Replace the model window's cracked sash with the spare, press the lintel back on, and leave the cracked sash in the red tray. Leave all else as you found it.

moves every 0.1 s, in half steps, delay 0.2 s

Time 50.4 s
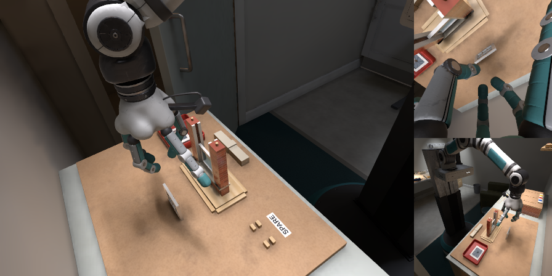C542 R467590337501600500414501450027t500479646i612464630m513517647r487517647l388464630e558483364

R501568502i502499498
R504544503
R503520501
hold
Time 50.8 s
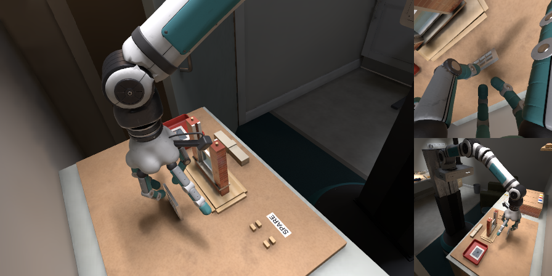C542 R466607337500600500414500450027t500479646i612464630m513517647r487517647l388464630e554497362

hold
hold
R502498504
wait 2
R500496504
hold
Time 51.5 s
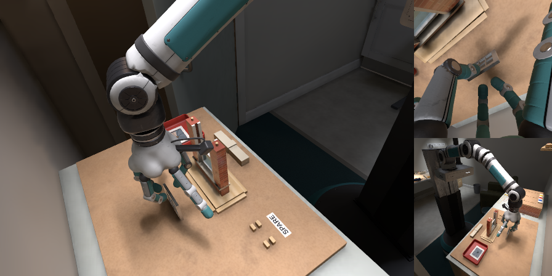C542 R466609337500600500414500450027t500479646i613463629m513517647r487517647l388464630e553498362

R502498504
hold
hold
R503510501t500502500m498497500r502497500
R503522501500498500500t500504500m497496500r503496500
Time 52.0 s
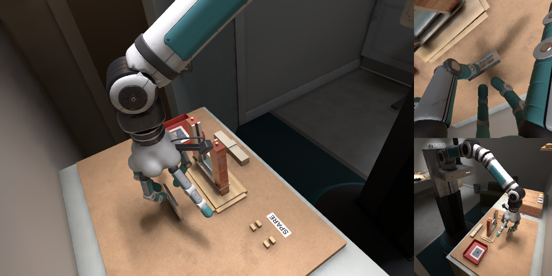C542 R466609337500600500414500450027t500479646i613463629m513517647r487517647l388464630e553498362

R504528503m497496500r503496500
R504526503t500504501m497496500r503495500
R504516503t500504501m497496500r503495500
Rt500505500m497496500r504495500
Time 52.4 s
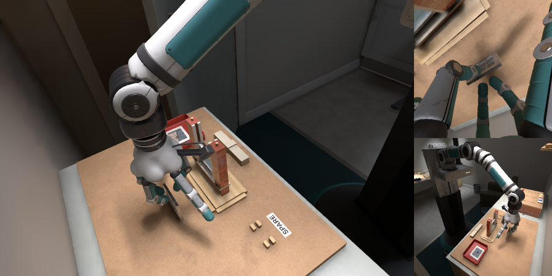C542 R466613337500600500414500449019t500482646i613463629m511514647r490514647l388464629e553501362

Rt500506500m496496500r504495500
Rt500506500m496495500r504495500
R501498502t500506499m496495499r505494501
R501498502t500500499m495494501r502498498
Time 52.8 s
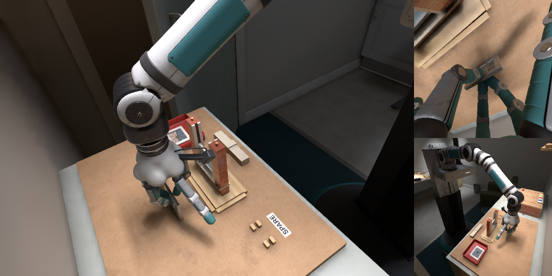C542 R467615337500600500414500449008t500488647i613463629m508510647r493509648l388464629e552503362

Rt500506496i499500501m496495496r505493494l501500501
Rt500512493i496501504m493491492r508490491l504501504
Rt500516491i493502506m491489489r510488491l506502505
Rt500514492i493503506m491490491l506502505
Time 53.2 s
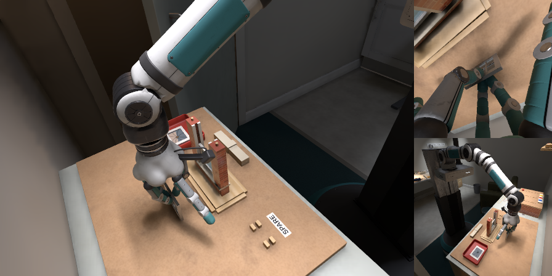C542 R467615337500600500414500449004t500489647i613463629m506507650r493507648l388464630e552503362

Ri494502505l506502505
Ri494502505r509488491l506502505
Ri494502505l506502504
Ri494502504l506502504
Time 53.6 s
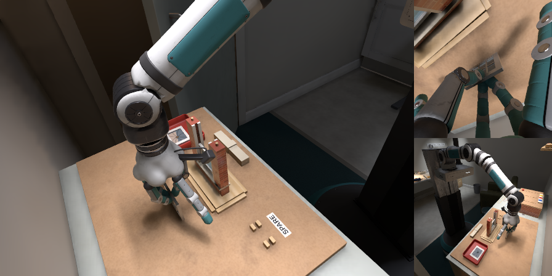C542 R467615337500600500414500449003t500491647i606466635m506508648r494507648l394466635e552503362

Ri497501502l505502503
Rm492490492l506502504
Ri498501501l506502503
hold
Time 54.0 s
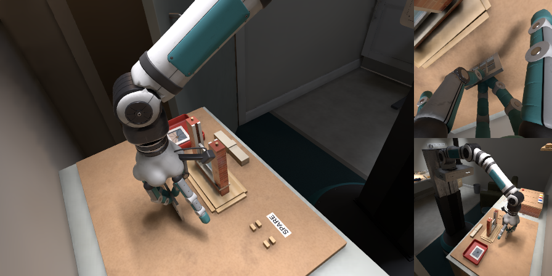C542 R467615337500600500414500449003t500491647i599468641m506508648r495507648l402468640e552503362

R503490501i497501502l503501501
R503476501i497501502l504501502
R503456501498500501500
R505434504497500504500
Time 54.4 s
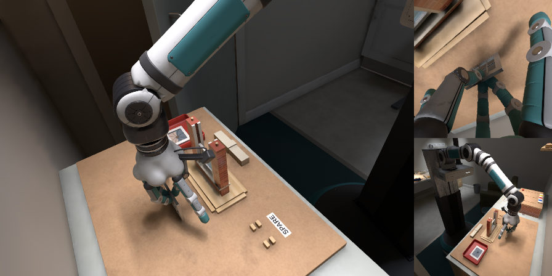C542 R467615337500600500414500449003t500491647i597469642m507508647r495507648l408470644e552502362

R507418508493500508500
R511408512487500514500
R516404516483500519500m492491493r509487490
R519402517480500522500
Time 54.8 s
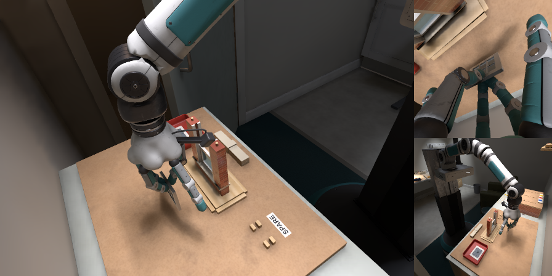C542 R467602337497600497414496449003t500491647i594470643m507508647r495507648l411471645e555489363

R520404521481500524500
R524406523480500522500
R537418534483498519500
R555442550489498513500
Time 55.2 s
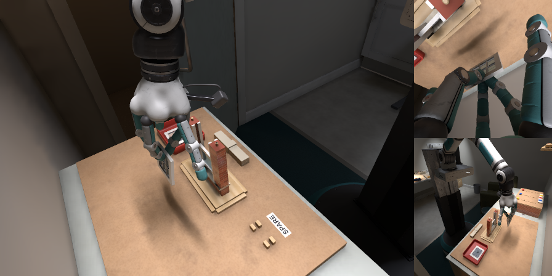C542 R470581340480597484417475451003t500491647i594470643m507508647r495507647l411471645e566465370

R568468561493500508500
R572486565
R565500560t501514492m492492494
R552510549
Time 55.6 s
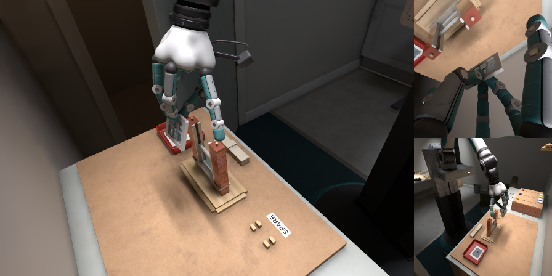C542 R481568349470592475421461453003t500491647i594470643m507508647r495507647l411471645e580449378

R536518533
R520524516
R508520507
R504510503
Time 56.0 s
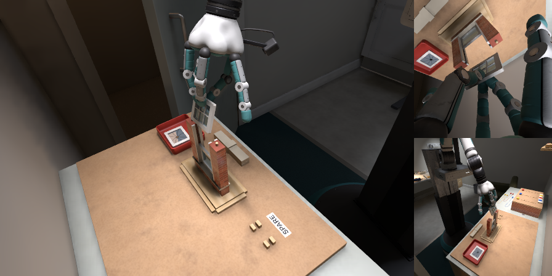C542 R492570360470592474421461454003t500491647i594470643m506508648r495508648l411471645e586444382

hold
hold
R503502501502498504500
R500506500504498507500
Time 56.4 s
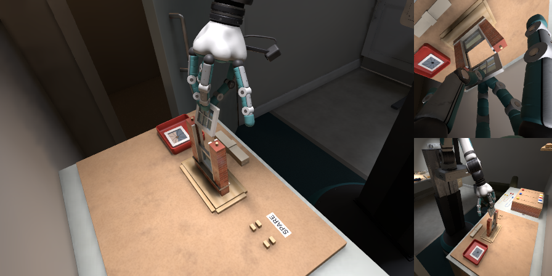C542 R493573361470592475421461454003t500491647i594470643m506508648r495508648l411471645e585444382

R501508502504498507500
R503506501t501513492m493492494r510486489
R504504503503500501500
R504502503503502501500
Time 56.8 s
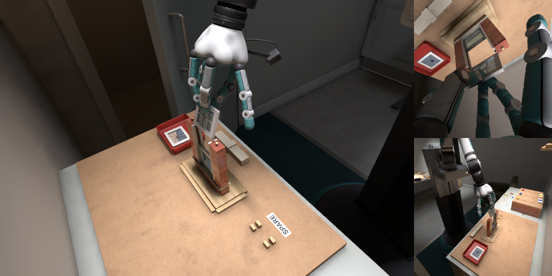C542 R493574361467591476423459452003t500491647i594470643m506508648r495508648l411471645e585444382

R504502503504504503500
R504502500506504503500
R509502500507504505500t501513491
R508500498506502503500t501513491m492493494
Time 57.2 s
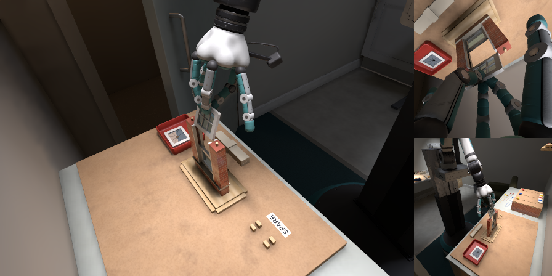C542 R493575361465591479422459452003t500491647i594470643m507508648r495508647l411471645e585444381

R502498495507500496500t501513491
R493498495508500489500t501513492m493493495
R489498497508500486500t501513492
R492498498507500485500t501513492
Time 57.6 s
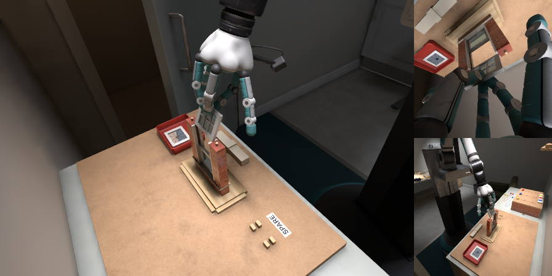C542 R494576360465592484422461451003t500491646i594470643m506508648r495507647l411471645e586444379

R495496498509500484500t501513492m491489491
R494496497509500484500
R493498495509500484500t501513492
R491500496507500485500t501514492m491490492
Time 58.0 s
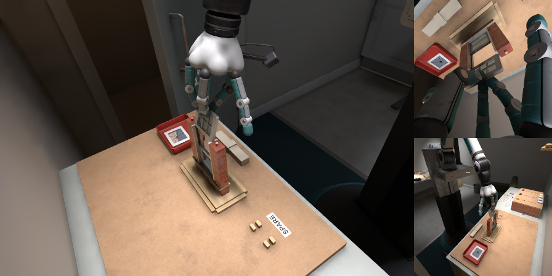C542 R492576359475596490418474449003t500491646i594470643m506508648r495507647l411471645e582447378

R491502496507500485500t501514492
R494502497508500486500t501514492
R494504497508500486500t501514492
R494506497507500485500t501514492r509486490
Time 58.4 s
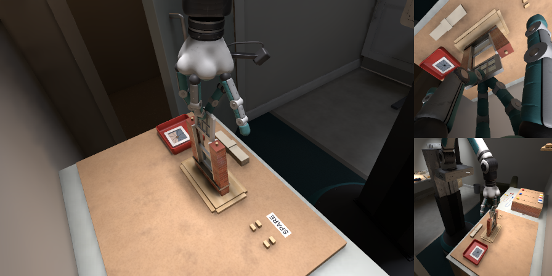C542 R490576358487599496416487447003t500491647i594470643m506508647r495507647l411471645e577451375

R495504498t501514491
Rt501514491
Rt501514491
Rt501514491
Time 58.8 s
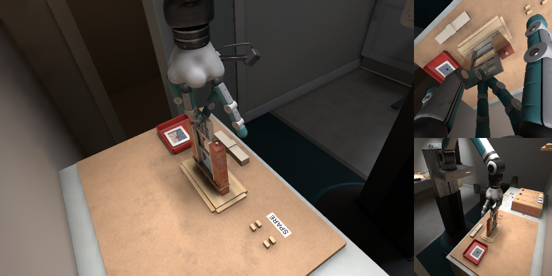C542 R489578357497600502415498447003t500491647i594470643m506508647r494507647l411471645e573456373

R501498502500500500500t501514492
R500506500502500499500t501514492
R500516500504498498500t501514491
R500524500500498496500t501514491
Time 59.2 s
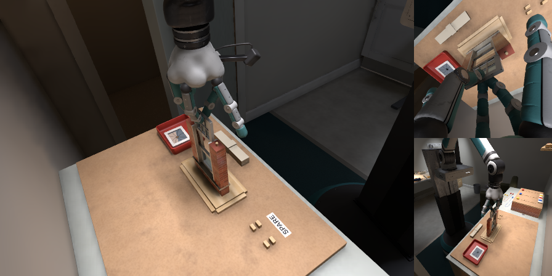C542 R489577357497600501415498447003t500491647i594470643m506508647r494507647l411471645e573456373

R501528502494500494500t501514491
R502534504t501514491
R502538504t501514492
R503532501t501514492
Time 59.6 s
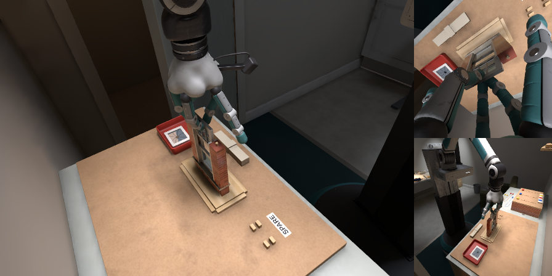C542 R488583357500600501416501446003t500491646i594470643m506508647r494507647l411471645e570460373

R503520501t501514492
R503508501t501514491
Rt501514491
Rt501514491r509485489
